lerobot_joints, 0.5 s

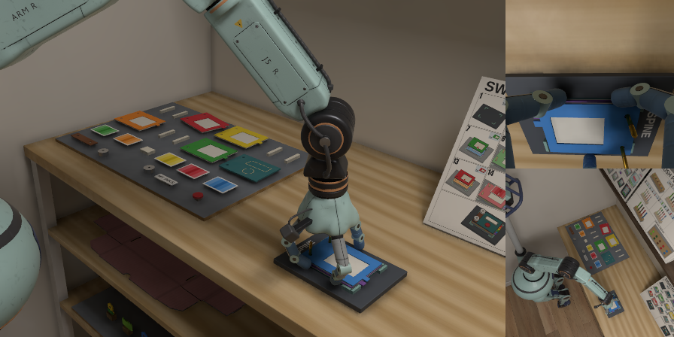R joints 48 48 87 13 36 -117, 374 -434 20, 7 -3 -100, 51 86 1, 88, tips 0 -36 137, 30 16 136, -75 43 144. Torso joints 272. Base. Camera -264 -878 580, 64 62 -44, 70 -71 2
{"j1.pos": 47.8, "j2.pos": 47.6, "j3.pos": 87.2, "j4.pos": 13.4, "j5.pos": 36.2, "j6.pos": -117.2, "grip.pos": 62, "thumb_x.pos": 0.0, "thumb_y.pos": -35.6, "thumb_z.pos": 136.9, "index_x.pos": 30.2, "index_y.pos": 16.0, "index_z.pos": 136.2, "middle_x.pos": -74.8, "middle_y.pos": 43.1, "middle_z.pos": 143.7, "t1.pos": 272.1, "forward.pos": 0.0, "left.pos": 0.0, "turn_left.pos": 0.0}

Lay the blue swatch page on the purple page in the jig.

{"j1.pos": 48.2, "j2.pos": 46.2, "j3.pos": 87.9, "j4.pos": 13.2, "j5.pos": 36.8, "j6.pos": -117.2, "grip.pos": 62, "thumb_x.pos": 0.0, "thumb_y.pos": -35.7, "thumb_z.pos": 137.1, "index_x.pos": 30.4, "index_y.pos": 17.4, "index_z.pos": 136.6, "middle_x.pos": -75.4, "middle_y.pos": 43.4, "middle_z.pos": 143.8, "t1.pos": 272.1, "forward.pos": 0.0, "left.pos": 0.0, "turn_left.pos": 0.0}
